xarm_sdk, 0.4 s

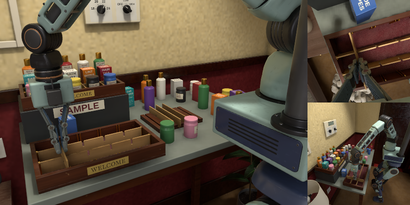R 349 466 861, 0 -1 -100, -1 -100 1, 3. Base. Camera -311 536 1192, 83 -45 -33, -48 -88 -2
arm.set_servo_cartesian([349.1, 465.9, 861.3, 179.6, 0.1, -0.5])
arm.set_gripper_position(17)
base.move(0.0, 0.0, 0.0)

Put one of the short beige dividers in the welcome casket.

arm.set_servo_cartesian([349.1, 465.8, 842.6, 179.9, 0.0, -0.5])
arm.set_gripper_position(110)
base.move(-0.1, -0.1, 0.0)
